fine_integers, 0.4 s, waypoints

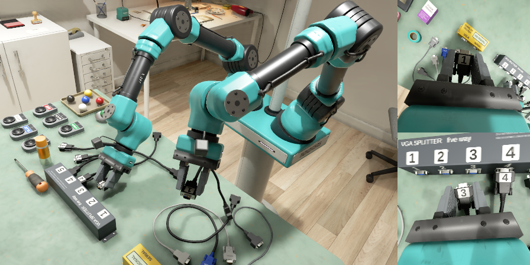R 800 1 54, 71 20 -68, 27 -96 -1, 33. L 743 320 271, 47 31 -82, 55 -84 0, 33. Camera 1075 669 765, -56 -58 -59, -76 64 10
80024,93,5449,-27493,-3728,-12069,3293,74278,32025,27090,-27281,-8107,-8432,3290

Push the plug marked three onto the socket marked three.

81412,-1080,4467,-28891,-1607,-10721,0,74275,32010,27106,-27286,-8102,-8404,22
